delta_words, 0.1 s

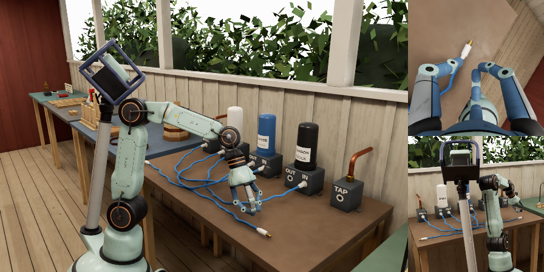R 144 523 864, 25 89 -39, -75 -8 -65, 18, tips 0 -36 147, 12 6 147, -2 2 143. Base. Camera 607, -1 29 96, 100 2 0

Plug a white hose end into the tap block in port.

R left 1 open 1t500500499i500500500m500500500 B509491500
